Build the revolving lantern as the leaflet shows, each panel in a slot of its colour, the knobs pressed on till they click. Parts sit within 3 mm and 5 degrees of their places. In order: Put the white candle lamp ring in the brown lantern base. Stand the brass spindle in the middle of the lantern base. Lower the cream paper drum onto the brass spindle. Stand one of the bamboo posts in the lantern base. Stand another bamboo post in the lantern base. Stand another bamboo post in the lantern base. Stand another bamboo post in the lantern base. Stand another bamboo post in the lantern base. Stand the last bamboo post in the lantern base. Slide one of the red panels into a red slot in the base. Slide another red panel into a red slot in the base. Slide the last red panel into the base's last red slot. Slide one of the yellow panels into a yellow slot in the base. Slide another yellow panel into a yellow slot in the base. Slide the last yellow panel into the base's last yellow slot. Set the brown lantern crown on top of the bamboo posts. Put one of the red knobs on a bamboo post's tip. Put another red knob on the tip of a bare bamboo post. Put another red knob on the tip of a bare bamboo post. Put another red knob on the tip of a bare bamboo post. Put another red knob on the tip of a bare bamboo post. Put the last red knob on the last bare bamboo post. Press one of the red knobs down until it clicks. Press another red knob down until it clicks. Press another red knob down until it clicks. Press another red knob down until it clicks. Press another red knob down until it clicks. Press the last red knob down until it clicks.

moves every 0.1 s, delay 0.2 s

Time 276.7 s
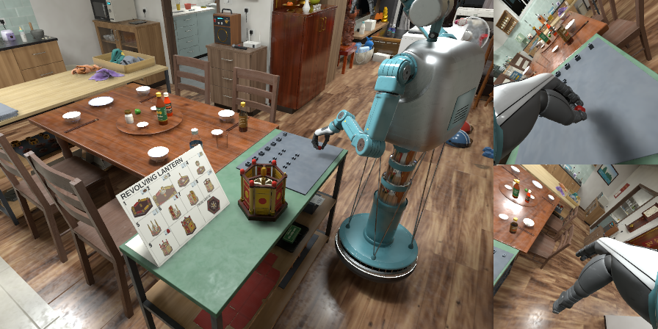C534 R641561689500600500437500577096t515488623i521606624m504606625e709559691 L591714610499600501593502463010t515466625i521441627m504442626e623665527

L472482453500496501500e486472458
L472482453500496501500e487468459
L473482453500496501500e489464460
L473482453500496501500e492460462
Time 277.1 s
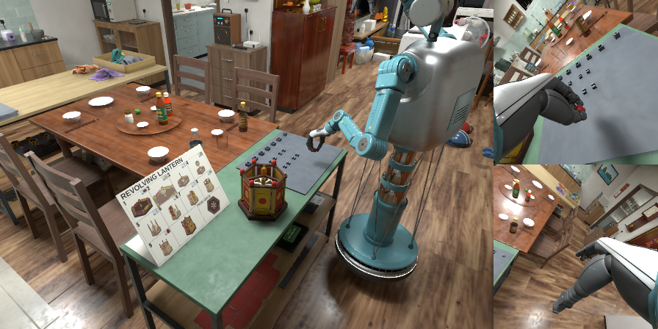C534 R641561689500600500437500577096t515488623i521606624m504606625e709559691 L581707592498600501595502468010t515466625i521441627m504442626e617653508

L473482453500495501500e496459465
L472481454500496501500
L472481454500496501500
L472481454500496501500e516470477
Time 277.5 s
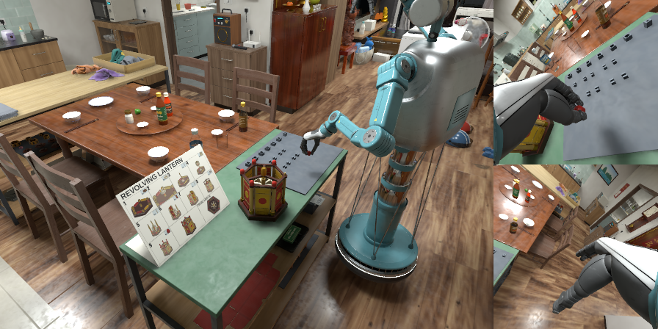C534 R641561689500600500437500577096t515488623i521606624m504606625e709559691 L570699571497600502596503474010t515466625i521441627m504442626e616635493

L472482453500496502500e528484483
L472482452500495502500e533495489
L472481452500495501500e531501493
L472481452500496501500e525504497
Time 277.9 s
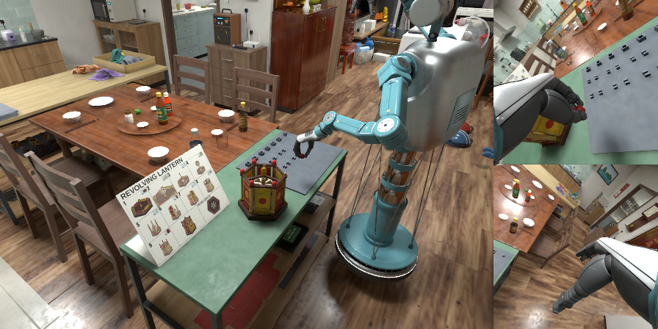C534 R641561689500600500437500577096t515488623i521606624m504606625e709559691 L558691551496600502598505479010t515466625i521441627m504442626e626627485

L472482452500496501500e519507500
L473483452500496501500e513510503
L473486453500496501500e507514506
L474489455500496501500e501517509
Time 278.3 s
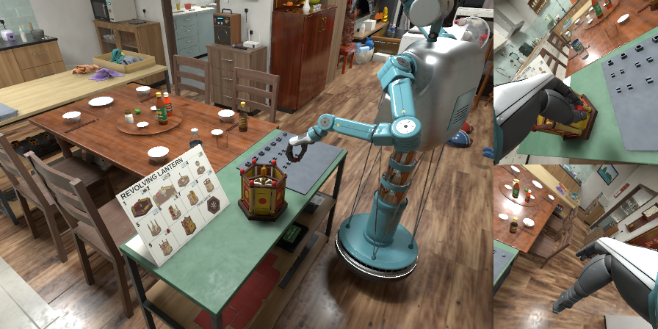C534 R641561689500600500437500577096t515488623i521606624m504606625e709559691 L545682528495600503599506486010t515466625i521441627m504442626e634629485

L479497466500497501500e498517510
L487504477499498501500e498511507
L494504489e499505503
hold
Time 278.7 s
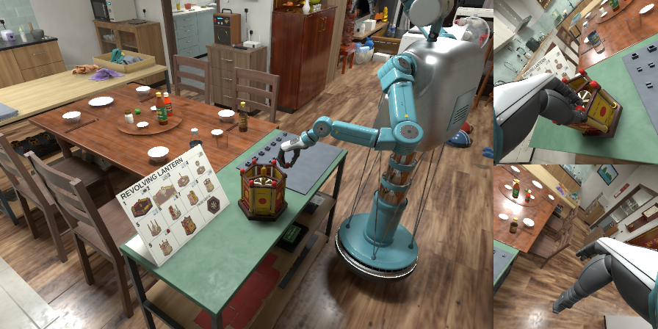C534 R641561689500600500437500577096t515488623i521606624m504606625e709559691 L537680513493600503599507490010t515466625i521441627m504442626e634635488

hold
hold
L500500500500499500500
hold
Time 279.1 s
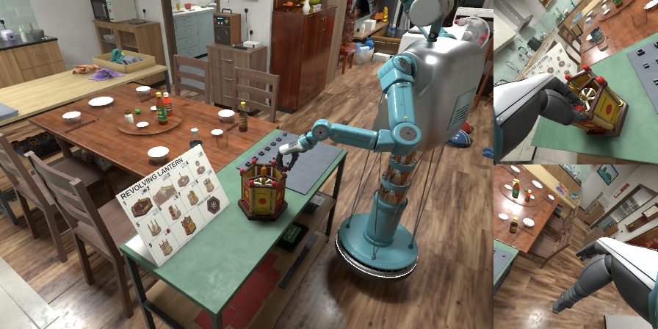C534 R641561689500600500437500577096t515488623i521606624m504606625e709559691 L537680512493600502599507490010t515466625i521441627m504442626e634635488

hold
L500501500500500499500
L500502500500500497500
L500502500500500496500
L500502501499500496500
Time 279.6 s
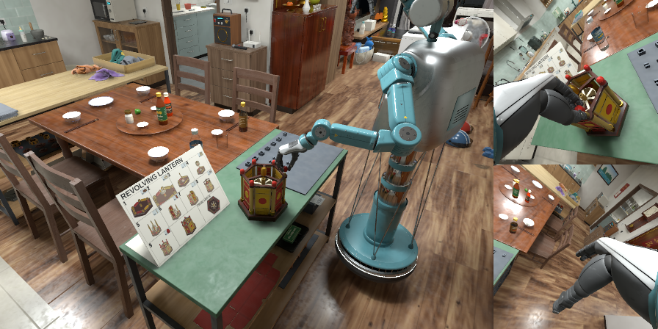C534 R641561689500600500437500577096t515488623i521606624m504606625e709559691 L537681512494600503599506491010t515466625i521441627m504442626e633635488

L500503501
L500503500
L500504499
L500505500
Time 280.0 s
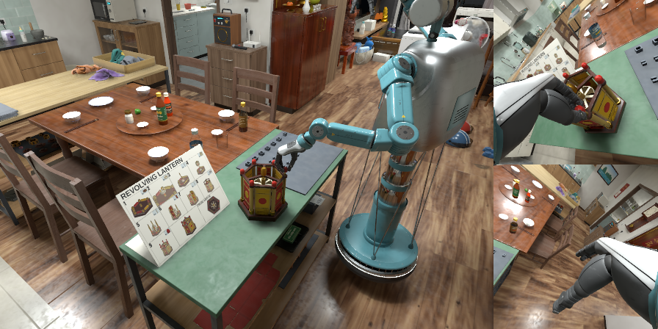C534 R641561689500600500437500577096t515488623i521606624m504606625e709559691 L537682512498600502600502491010t515466625i521441627m504442626e631634488

L500506500
L500507500
L500507500
L500506500
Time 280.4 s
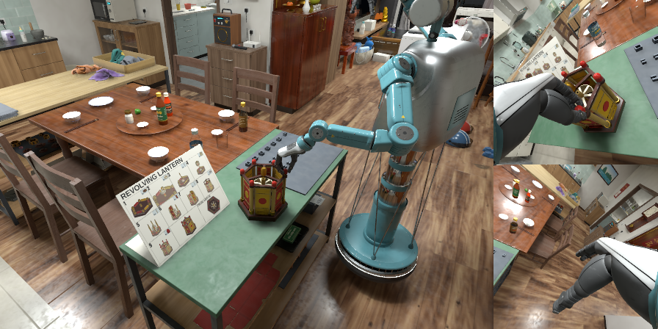C534 R641561689500600500437500577096t515488623i521606624m504606625e709559691 L537684512498600502600502491010t515466625i521441627m504442626e631635489

L500504500
hold
hold
Lt499498500i500502500m500503499
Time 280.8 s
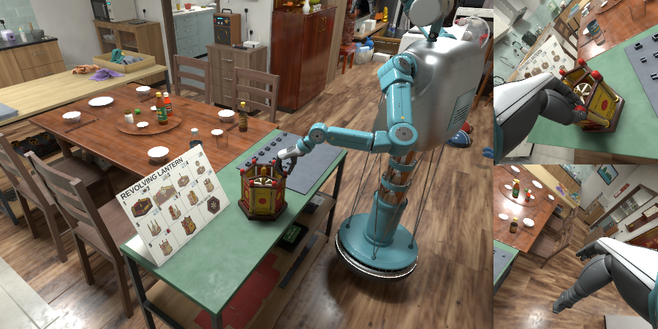C534 R641561689500600500437500577096t515488623i521606624m504606625e709559691 L537686512498600502600502491010t515466625i521441627m504442626e631636489

L500502500t500499500i500500501m500501500
Lt500501500i500499500m500499500
Lt500501499i500498499m500498500
Lt500502500i500495500m500497500
Lt500503500i500497500m500496500
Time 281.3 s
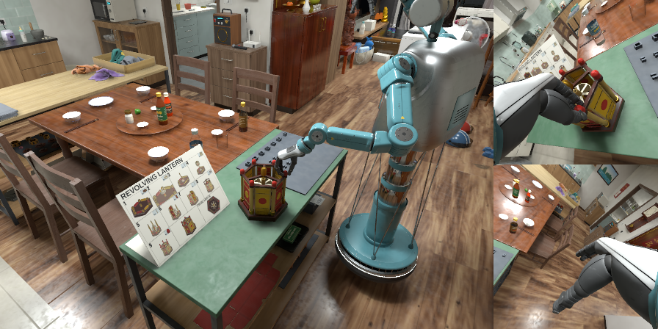C534 R641561689500600500437500577096t515488623i521606624m504606625e709559691 L537686512498600502600502491013t515468626i521440628m503441626e631636489

Lt500506500i500493499m500491500
Lt500510499i500491498m501486499
Li500491499m501487499
Li500495499m500494499
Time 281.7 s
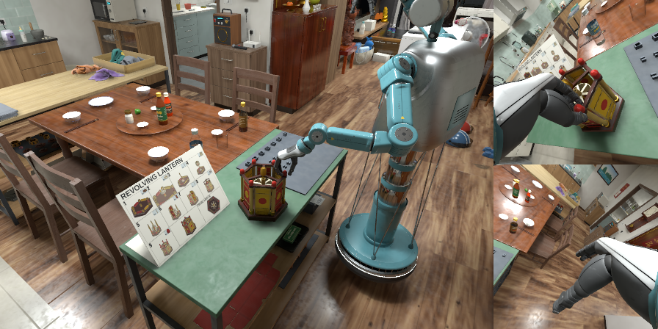C534 R641561689500600500437500577096t515488623i521606624m504606625e709559691 L537686512498600502600502491023t515473626i521434627m503435626e631636489

Lm500499500
Lm500502500
hold
hold
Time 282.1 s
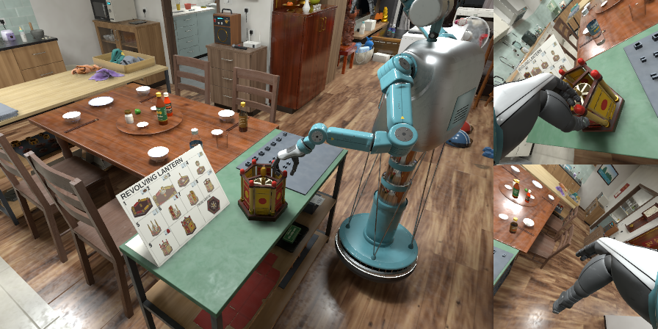C534 R641561689500600500437500577096t515488623i521606624m504606625e709559691 L537686512498600502600502491037t515479625i521427625m504427625e631636489

L500488500
L500477500e500497498
L500476499500496502500e503507504
L501482499499491504500
L501490500499487506500
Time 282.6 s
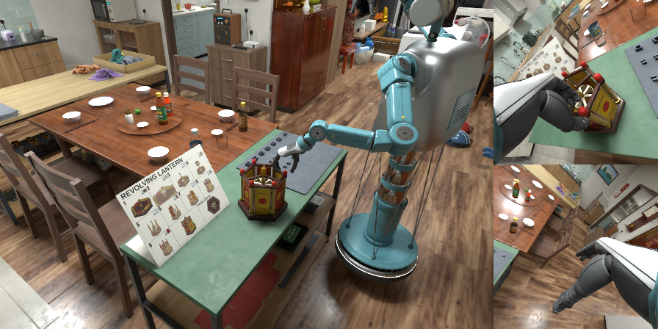C534 R641561689500600500437500577096t515488623i521606624m504606625e709559691 L537680512498600502600502491037t515480625i521427625m504427625e632636489

L501496500499485507500
L502499499498485508500
L502500499498485508500
L501500500498485508500
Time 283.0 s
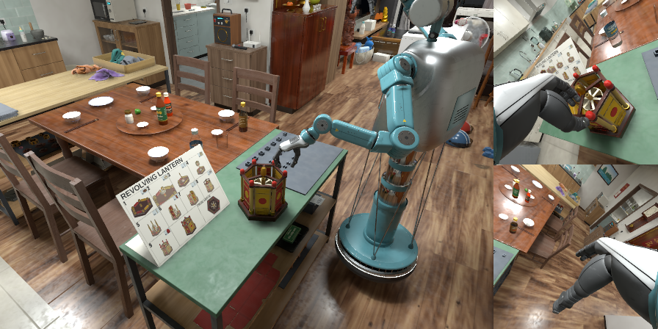C534 R641561689500600500437500577096t515488623i521606624m504606625e709559691 L537676512489599499599511511037t515480625i521427625m504427625e636643494

L501500500498486507500
L501500500499488506500
L501501500499491504500
L500500500
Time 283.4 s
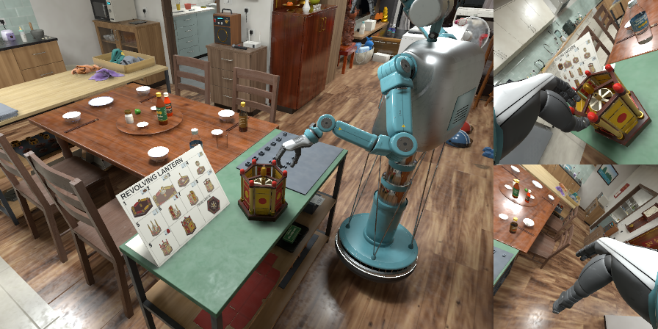C534 R641561689500600500437500577096t515488623i521606624m504606625e709559691 L537676511479597492592523531037t515480625i521427625m504427625e638651501

L500500500500499501500
hold
L500500500
hold
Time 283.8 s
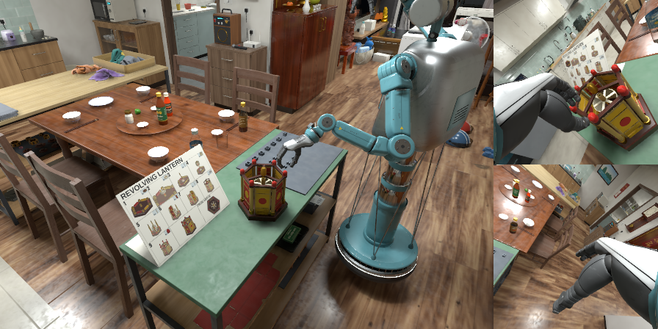C534 R641561689500600500437500577096t515488623i521606624m504606625e709559691 L537676511476597491590526536037t515480625i521427625m504427625e639653503

Lt515493500i500489501m500495502
Lt540475493i502467497m500478503
Lt550454477i504445483m500444495
Lt536440461i504449476m500432479
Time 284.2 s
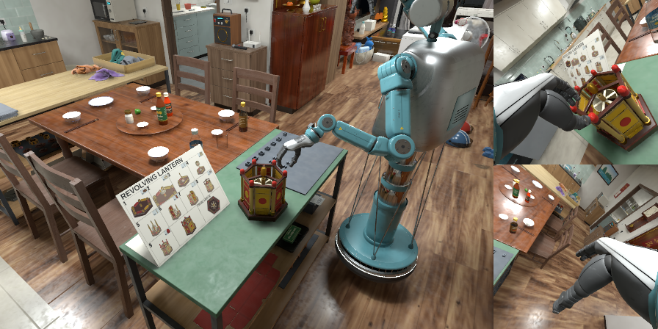C534 R641561689500600500437500577096t515488623i521606624m504606625e709559691 L537676511476597491590526536041t533472625i522413626m504419628e639653503

Lt502439455i503467478m500448475
Lt485458468i502485487
Lt490482486i501495495m500496496
Lt496499500i497505506m500507506
